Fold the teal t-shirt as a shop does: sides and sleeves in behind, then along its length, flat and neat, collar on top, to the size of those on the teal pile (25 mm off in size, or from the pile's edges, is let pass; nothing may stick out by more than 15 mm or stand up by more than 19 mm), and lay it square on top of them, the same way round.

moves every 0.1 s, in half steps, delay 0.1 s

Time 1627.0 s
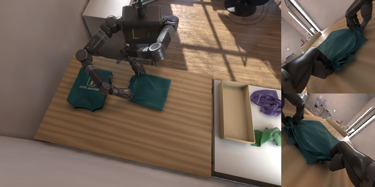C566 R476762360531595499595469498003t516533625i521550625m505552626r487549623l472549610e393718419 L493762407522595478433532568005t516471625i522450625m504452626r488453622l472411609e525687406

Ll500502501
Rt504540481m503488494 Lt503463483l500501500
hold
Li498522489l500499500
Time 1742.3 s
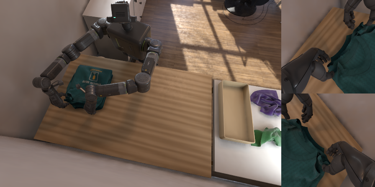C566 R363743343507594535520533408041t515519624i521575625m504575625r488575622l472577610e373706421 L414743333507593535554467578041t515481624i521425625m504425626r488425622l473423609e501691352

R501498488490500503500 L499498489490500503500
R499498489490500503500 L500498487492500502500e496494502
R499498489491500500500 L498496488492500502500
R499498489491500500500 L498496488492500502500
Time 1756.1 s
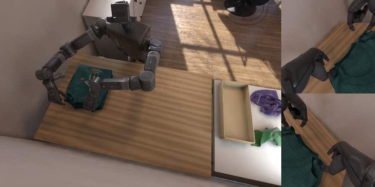C566 R362740341511599502515500401024t515519624i515574625m506543574r490540566l479539560e359717437 L411741332491599506552500586025t515481625i515425626m506457574r490460566l478461560e508686352

R504520500 L503518501
R504518500 L503516501
R503514501 L503514501
R505510502 L503510501
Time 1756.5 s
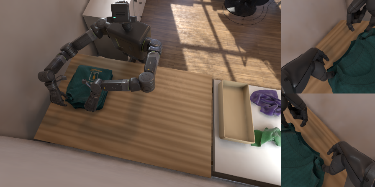C566 R362744341510599502515501401024t515519624i515574625m506543574r490540566l479539560e360720437 L411746332491599506552500585025t515481625i515425626m506457574r490460566l478461560e508688352

R504506500 L503504501
R506502499 L503502501
R506500499 L504500500
R508498498
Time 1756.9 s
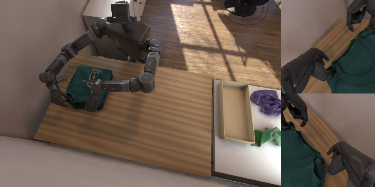C566 R363747340510599502515501401024t515519624i515574625m506543574r490540566l479539560e360721437 L411748332491599506552500586025t515481625i515425626m506457574r490460566l478461560e508689351

R508498498 L506498499
R510498497 L506498499
R512498496 L508498498
R512498496 L508498498
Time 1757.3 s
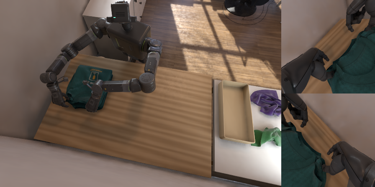C566 R365747339510599502515501401025t515519624i515574625m506543574r490540566l479539560e361721436 L412748331491599506552500585025t515481625i515425626m506457574r490460566l478461560e509690351

R512498496 L508498498
R513498495 L509498500
R515498494 L511498499
R515498494 L510498497
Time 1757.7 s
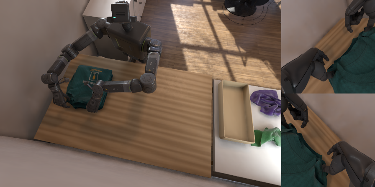C566 R367747338510599502515501401025t515519624i515574625m506543574r490540566l479539560e361721435 L414748331491599506552500586025t515481625i515425626m506457574r490460566l478461560e510690351

R515498494 L510498497
R516498496 L512498496
R514498497 L510498497
hold
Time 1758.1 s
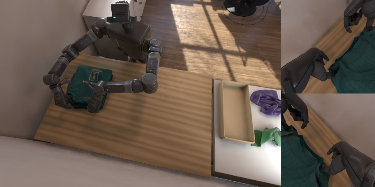C566 R370747337510599502515501401025t515519624i515574625m506543574r490540566l479539560e362721434 L416748330491599506552500585025t515481625i515425626m506457574r490460566l478461560e512690351

hold
hold
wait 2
R499498503
hold
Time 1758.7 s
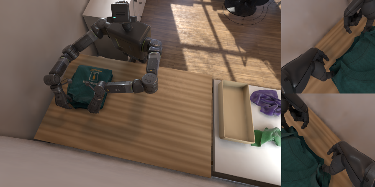C566 R370747336510599502515501401025t515519624i515574625m506543574r490540566l479539560e363721434 L416748329491599506552500586025t515481625i515425626m506457574r490460566l478461560e513690350

hold
R501496502
hold
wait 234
R501486502t500502500i500498500 L501486502t500496500i500503500
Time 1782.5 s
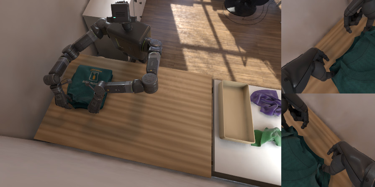C566 R370747337510599502515501401025t515519624i515574625m506543574r490540566l479539560e363721434 L416748329491599506552500586025t515481625i515425626m506457574r490460566l478461560e513690350

R501474502500498500500t500503500i501496500 L501474502498502501500t500495499i500504499r500500499
R501466502498496501500t501514498i502486497m500500498r500501499l500500498 L501466502498504501500t501488498i501511498m500500498r500499498l501500498e502482504
R501466502498494501500t500503500i500497500m500501500r500500501l501500500 L503466501500504500500t500498500i500502500m500500499r500500499l501500500
R501470502500494500500t500509498i500491498m500500499r500500499l500500499 L501468502500506500500t500493499i500507499m500500498r500500499l500500499
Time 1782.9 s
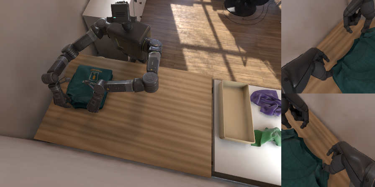C566 R370742337510600502517500401013t516527623i516566624m506543573r490540565l479539559e363719433 L416743329491599505553500585013t516473624i516432624m506457573r490460565l479461559e513688351

R502474504498490501500t499495501i499505501m500500501r500500501l500500501 L499470503498510501500t499505501i499497501m500500501r500500501l500500501
R504480507496486500500m500500501 L498478505497514499500
R503478510496482500500 L498480508496518500500
R504480512496480502500 L496480514494520501500t500502500
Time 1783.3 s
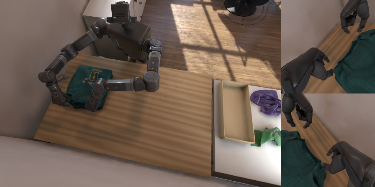C566 R370737337510600501527498404018t515524624i515569625m506543574r490540566l479539560e363716432 L415738330492600504562502579018t515476624i515430625m506457574r490460566l479461560e514685351

R507482512495480503500 L495480516494522501500
R507486517494478501500 L493482517496522500500
R506488520494478501500 L491486518496522500500
R506490520496478500500 L491490518494522501500
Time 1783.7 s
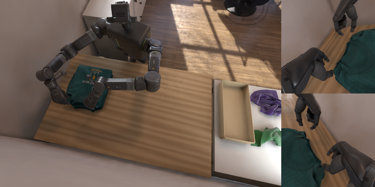C566 R371734340508600498541495409019t515523624i515570625m506544574r490540566l479539560e362716433 L414734333492600502572504569019t515477624i515430625m506457574r490460566l479461560e515685351

R507494517496478502500 L492494515495522503500e504500500
R507496517494478501500 L492496515495522503500
R507496517493478499500 L494498514495522503500
R506498515495480498500 L494498514495520503500
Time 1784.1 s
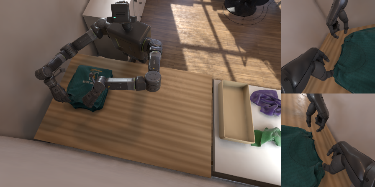C566 R372733343508600495555492417019t515523624i515570625m506544574r490540566l479539560e361717434 L412734336491600499583508556019t515477624i515430625m506457574r490460566l479461560e516685351

R507500512496482500500 L495498512495518503500
R507498512496482500500 L495498512496518502500
R506496515496482500500e497496504 L495498512496518502500
R505496513496484500500 L497498511496516502500
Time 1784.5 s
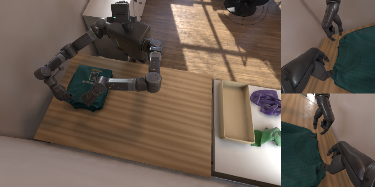C566 R373734346509599493566488426019t515523624i515570625m506544574r490540566l479539560e361718435 L410734338489599497590511543019t515477624i515430625m506457574r490460566l479461560e517687351

R504496512496486500500 L497498511496514502500
R505498509497488499500 L498498508496512502500
R505498509497490499500 L497498506496510502500
hold
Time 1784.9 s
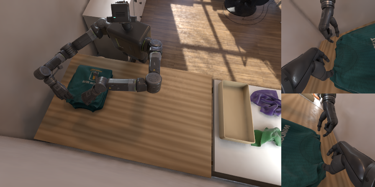C566 R374733348510599491573486433019t515523624i515570625m506544574r490540566l479539560e360718436 L409734340487599496593513533019t515477624i515430625m506457574r490460566l479461560e517688350

R502498504
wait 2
R504498503501496502500 L502498504500504500500
R504500503501494502500 L500498504502506499500
R506500503502492504500 L500500504501508497500
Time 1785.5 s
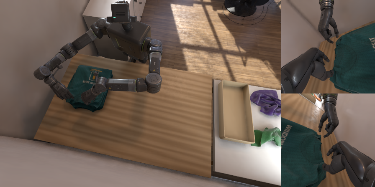C566 R374734348510599491575486435019t515523624i515570625m506544574r490540566l479539560e361718436 L409734340487599495594514531019t515477624i515430625m506457574r490460566l479461560e517689350

R505502504502490504500 L500502504501510497500
R506506503502488504500 L501504506501512497500
R506510503502486504500 L501506506501512497500
R506512503505486504500 L501508506501512497500
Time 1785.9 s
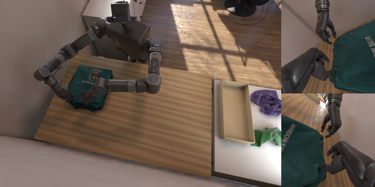C566 R374735348509599493580489441019t515523624i515570625m506544574r490540566l479539560e362717434 L409734341489599497596512524019t515477624i515430625m506457574r490460566l479461560e516690350

R505514504505486504500 L500510504501512497500
R506516503503486505500 L498510505500514496500
R505516504502486504500 L498512505500514496500
R505518504502490504500 L500514504501512497500
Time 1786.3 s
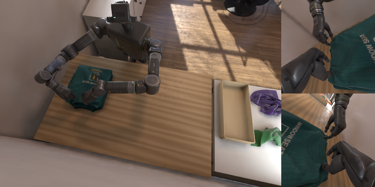C566 R375738349506600496586493449019t515523624i515570625m506544574r490540566l479539560e364717431 L408737342491600498598509515019t515477624i515430625m506457574r490460566l479461560e515693350

R504520503502492504500 L502516504501510497500e493508499
R504522503 L502518504501506497500
R504522503501498502500 L499518503
R502520504501498502500 L499518503499502498500
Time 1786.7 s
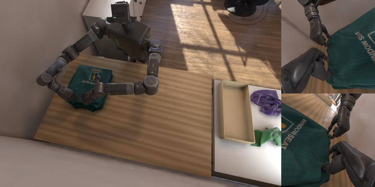C566 R376743349504600498589495455019t515523624i515570625m506544574r490540566l479539560e365718430 L408741342494600500599506508019t515477624i515430625m506457574r490460566l479461560e513694350

R504516503 L501516502
R504510503 L501508502
L501500502500500500500
hold
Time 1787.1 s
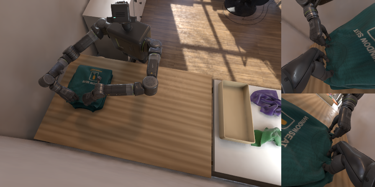C566 R376747349503600499590496456019t515523624i515570625m506544574r490540566l479539560e365720430 L408744342495600499600505507019t515477624i515430625m506457574r490460566l479461560e513696349

hold
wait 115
Rt501503500i500498500 Lt500497500i500504500
Rt501505500i500497500 Lt500495500i500505500
Rt500505500 Li500505500
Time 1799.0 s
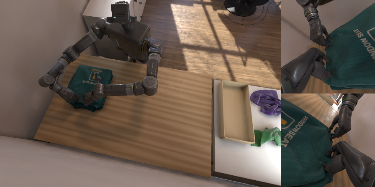C566 R376747350503600499590496456017t515524624i515569625m506543574r490540566l479539560e365720430 L408744342495600500600505507017t515475624i515431626m506457574r490460566l479461560e513696349

Rt500504500i500497500 Lt500496500i500506500
Rt500504500i500497500 Lt500496500i500506500
Rt500504500i500497500 Lt500496500i500506500
Rt500504500i500496500 Lt500496500i501506500
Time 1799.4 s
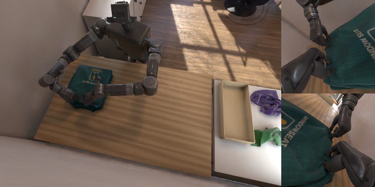C566 R376747350503600499590496456010t515530624i516566625m506543574r490540566l479539560e365720430 L408744342495600500600505507008t515470624i515438626m506457574r490460566l479461560e513696349

Rt500504500 Lt500496500i501506500
Rt500504500i500496500 Lt500496500i501506500
Rt500504500i500496500 Lt500495500i501507499
Rt500504500i500496500 Lt500495500i501507499
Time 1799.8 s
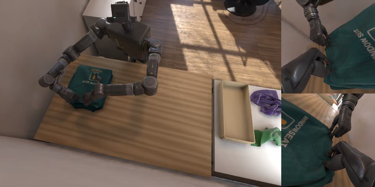C566 R376747350504600499590496456004t515534624i516562625m506543574r490540566l479539560e365720430 L408744342495600500600505507000t515466624i516445626m506457574r490460566l479461560e513696349

Rt499504500i500496500 Lt500495500i501506499
Rt500504500i501495500 Lt500495500i501505499
Rt500505500i501495500 Lt500493500
Rt500505500i500495500 Lt500492499
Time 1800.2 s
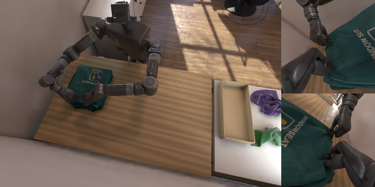C566 R376747350503600499590496456000t515539625i516556626m506543574r490540566l479539560e365720430 L408744342495600500600505507000t515463626i517449626m506457574r490460566l479461560e513696349

Rt500505500i500495500 Lt500494498i500503499
Rt500506500i501495500 Lt502480492i503517493m500500498r500500498l500500498
Ri501494499 Lt504468485i506530485m500500497r500500497
Rt500503499i500496499 Lt505459478i508536477m500500497l501500497
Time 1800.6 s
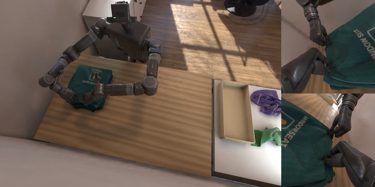C566 R376747350504600499590496456000t515543625i517553626m506543574r490540566l479539560e365720430 L408744342495600500600505507000t515462625i517451625m506457572r490460564l479461558e513696349

Rt502518493i503480492m500500498r500500498l500500498 Lt505459479m500500497r500500497
Rt504532485i506468483m500500497r500500497 Lm500500497r500500497l501499497
Rt506540480i508462477m500500497l501500497 Li507532479m500500497r500500497
Rt507539480m500500497r500500497 Lt510462480m500500497r500500497l500500498
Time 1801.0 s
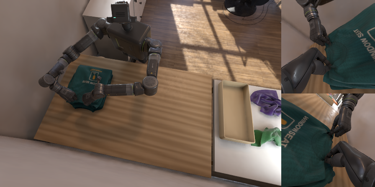C566 R376747349504600499590496456000t512544625i518550625m506544572r490540564l478539558e365720430 L408744342495600500600505507000t508450621i519464620m506456569r490460561l479460556e513696349

Rm500500497r500500497l501501497 Lt511476487i504516488m500500497r500500497l500500498
Rt512533482m500500497 Lm500500497l500500498
Rt511531483i505476483m500500497r500500497l500500498 Lm500500497r500499498l500499498
Ri505477483m500500497r500500497l500500498 Lm500500497l500499498
Rm500500497l500500498 Lr499499499
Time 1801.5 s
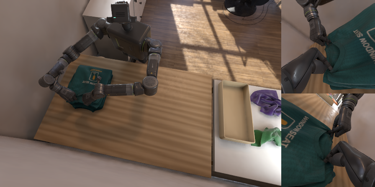C566 R376747350504600499590496456000t508553621i519538620m506547569r491540560l479540554e365720430 L408744342495600500600505507000t508445619i520468617m506454567r490459558l479460552e513696349

Rm500500497r500501498l500501498 Lr499499499l500499499
Rm500500497l500501498
Rt512529484r499501499 Lr500499499
Rr499501499l500501499 Lr500499499
Ri505479485
Rr500501499 Lr500499499
Rr500501499
Ri505478483m500499498r500502499
hold
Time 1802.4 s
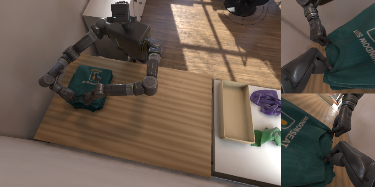C566 R376747350504600499590496456000t507554621i519536619m506549568r490543556l478542551e365720430 L408744342495600500600505507000t508445619i520468617m506453566r490457556l478458551e513696349

Ri505478484
Ri505480485
R501496502
R500494500 L503496501
R502492499 L502494499
R504490498 L499492498
R501490497 L499492498
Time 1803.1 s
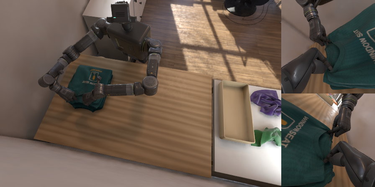C566 R376747349504600499590496456000t507555621i519536619m506549568r490543556l478542551e365720430 L408744342495600499600505507000t508445619i520468617m506453566r490457556l478458551e513696349

R501488497 L499490498
R501488497 L500490496t511478488
R503488496t508491503i498515506m501498499 L500490496
R503490496t507487503i498516507m501496501r500498504l501499503 L499492498
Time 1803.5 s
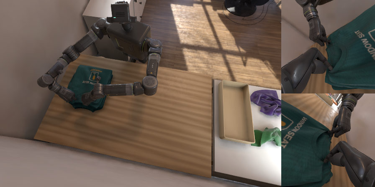C566 R376744348504600498589496456000t507555621i519537619m506549568r490543556l478542551e367717428 L408742341495600500600505507000t508445619i520468617m506453566r490457556l478458551e512696350

R502490499t508504496i501499500m500495502r500498506l501498505 L499492498
R500490500t507502498i501499500m500499498r499500500l501500500
Rt506495501i500506502m500500497r500501497l500501498 L502494499
Rt504491503i498511504m500499498r500500499l500500499 L501496502
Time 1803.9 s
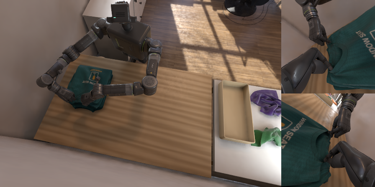C566 R376743347504600499590496456000t509552620i520540622m506545569r490542560l479540554e367716427 L407741340495600499600505507000t508445619i520468617m506453566r490457556l478458551e512695350

Rt504493503i499510504m500498502r500499504l500499503
Rt504496502i500507503r500499504
hold
Rt504495502i501507503
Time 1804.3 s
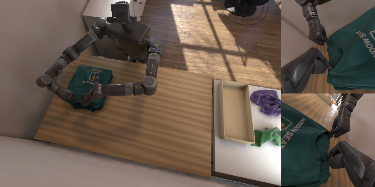C566 R376743347504600499590496456000t509549620i519543623m506544568r490541561l478540555e367716427 L407741340495600499600505507000t508445619i520468617m506453566r490457556l478458551e511695350

Rm500500501r500499501l501500501
Rt503495502m500500502
Ri501505502r500500501
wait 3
Rt502496501
hold
Ri501504501m500500499
Rt502497501i501503501r500500499
R502496504t502496501i501505501
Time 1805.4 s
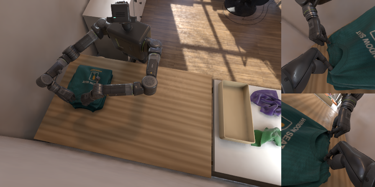C566 R376743347504600499590496456000t509547620i521545624m506544571r490541562l479540556e367716427 L407741340495600500600505507000t508445619i520468617m506453566r490457556l478458551e512695350

R501494506t502489502i500511503m500500501r500500501l500499501
R500494509t502480502i499520504m500500504r500499503l500500502
R500494509499502498500t501479502i498521503l500500502
R502494508t501486501i498514500m500500503r500500502l500500502
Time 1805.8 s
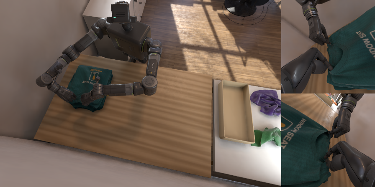C566 R375742348504600498589496455004t511533622i521561627m506544572r490540564l479540558e366717428 L407741340495600500600505507000t508445619i520468617m506453566r490457556l478458551e512695350

R501494506i498506499r500500502
R501494506499502498500t502499501i498501499
hold
Rt502501501i498499500
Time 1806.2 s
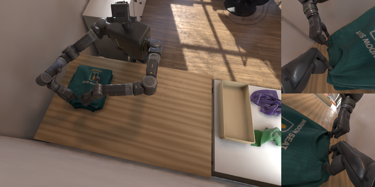C566 R375741349505600498589495454018t512524623i518570627m506544574r490540566l478539559e365718430 L407741340495600500600505507000t508445619i520468617m506453566r490457556l478458551e512695350

R502500504500502500500i498499499
R502502504
R500502504
R502500504t501501500
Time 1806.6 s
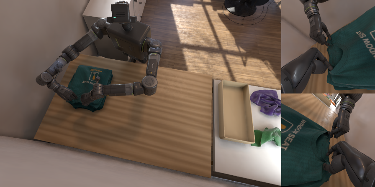C566 R375742349505600498588495453017t514524624i516569626m506544574r490540566l478539559e365718430 L407741340495600500600505507000t508445619i520468617m506453566r490457556l478458551e512695350

R502502504500502500500
R502502504i499500500
R501504502
R503506501
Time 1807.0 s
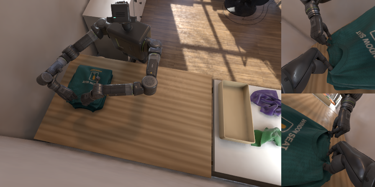C566 R375743350505600498588495452016t514525624i515569626m506544574r490540566l478539559e364719431 L407741340495600500600505507000t508445619i520468617m506453566r490457556l478458551e512695350

R503508501497502499500
R501508502
R499510503
R502512504
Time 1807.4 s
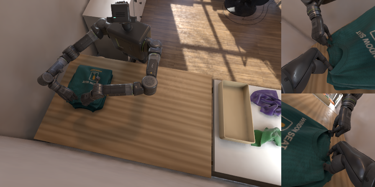C566 R375745350505600497587494452016t514525624i515569626m506544574r490540566l478539559e364721432 L407741340495600500600505507000t508445619i520468617m506453566r490457556l478458551e512695350

R502514504
R501510502500502500500
hold
hold
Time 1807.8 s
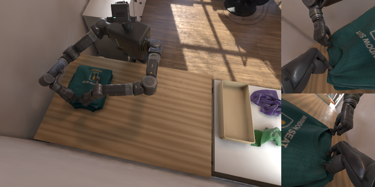C566 R375748350506600497587494451016t514525624i515569626m506544574r490540566l478539559e364722432 L407741340495600500600505507000t508445619i520468617m506453566r490457556l478458551e512695350

Rt501500501
hold
Rt500503501i500494500
Rt500505500
Rt500506500i500493500
Rt500507499i500493499
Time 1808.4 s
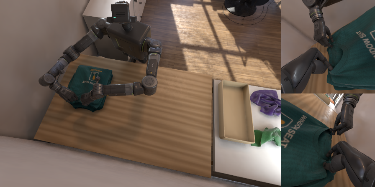C566 R375748350505600497587494451011t515528625i515564626m506544574r490540566l478539559e364722432 L407741340495600500600505507000t508445619i520468617m506453566r490457556l478458551e511695350

Rt500506500i501493500
Rt500506500i501494500
Rt500505500i501495500
Rt500507499i501494499
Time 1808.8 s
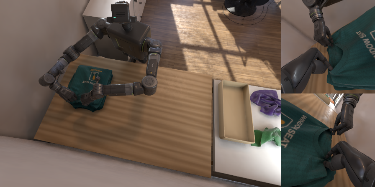C566 R375748350505600497587494451001t515534625i516557626m506544574r490540566l478539559e364722432 L407741340495600500600505507000t508445619i520468617m506453566r490457556l478458551e511695350

Rt500507499i501494499
hold
Rt500506500i500495499
Rt500507500i500494499
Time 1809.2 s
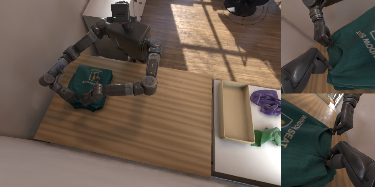C566 R375748350506600497587494451000t515538625i517553626m506544574r490540566l478539559e364722432 L407741340495600500600505507000t508445619i520468617m506453566r490457556l478458551e511695350

Rt500508499i501494498
Rt501508497
Rt501513496i502490497m500500497r500500497l501500498
Rt501515495i502488496
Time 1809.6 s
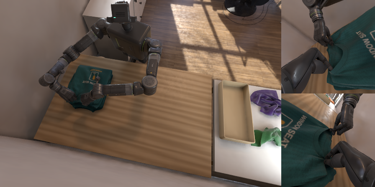C566 R375748350506600497587494451000t515538626i517551626m506544574r490540566l479539559e364722432 L407741340495600500600505507000t508445619i520468617m506453566r490457556l478458551e511695350

Rm500500497r500500497l501500497
Rm500500497r500500497
Rm500500497r500500497l500500498
Rm500500497r500500497l500500498
Rm500500497r500500497l500500498
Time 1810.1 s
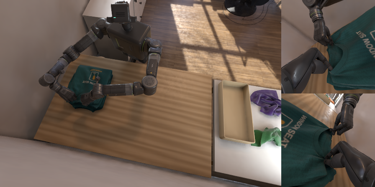C566 R375748350506600497587494451000t515538626i517552626m506544569r490540562l479540556e364722432 L407741340495600500600505507000t508445619i520468617m506453566r490457556l478458551e511695350

Rm500500497l500501498
Rm500500497r500501497l500501498
Rm500500497l500501498
Rl500501498
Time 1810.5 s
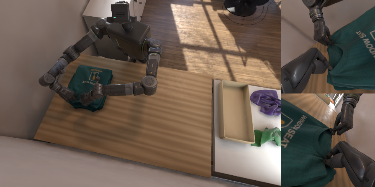C566 R375748350506600497587494451000t515538626i517552626m506544565r490540558l479541553e364722432 L407741340495600500600505507000t508445619i520468617m506453566r490457556l478458551e511695350

Rm500501498r499501499
Rl500501499
Rr499501499
Rr500502499
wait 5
R503492501
R503486501
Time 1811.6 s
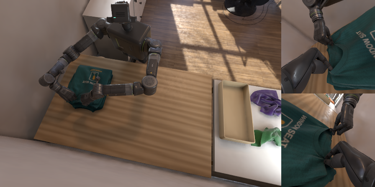C566 R375748350506600497587494451000t515538626i517552626m506545563r490543556l478542551e364722432 L407741340495600500600505507000t508445619i520468617m506453566r490457556l478458551e511695350

R503484501
R502484499 L503498501
R502484499 L502498499
R502484499
